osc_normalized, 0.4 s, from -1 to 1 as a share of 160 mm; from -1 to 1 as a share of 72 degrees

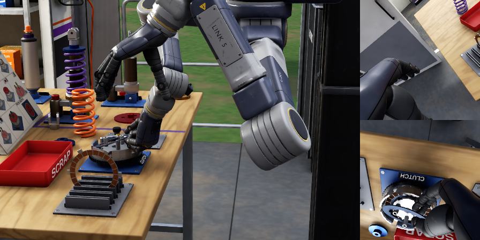R 429 -85 94, 82 -49 -30, -25 17 -95, 8, tips 15 37 125, 24 59 126, 7 61 125, -10 43 56, -22 41 51. L 305 369 328, 0 0 -100, -100 0 0, 96, tips 15 12 123, 21 -106 124, 4 -106 125, -13 -107 122, -28 -104 102. Base. Camera 61 1433 603, 14 -95 -29, -99 -15 -1

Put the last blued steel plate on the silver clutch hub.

[-0.115, 0.063, -0.025, 0.000, 0.000, 0.000, 0.82, 0.000, -0.011, 0.000, 0.000, 0.000, 0.000, -0.003, -0.022, 0.000, 0.001, -0.008, 0.014, -0.002, -0.006, 0.006, 0.000, 0.000, 0.000, 0.000, 0.000, 0.000, -1.00, 0.000, 0.000, 0.000, 0.000, 0.000, 0.000, 0.000, 0.000, 0.000, 0.000, 0.000, 0.000, 0.000, 0.000, 0.000, 0.000, 0.000, 0.000]
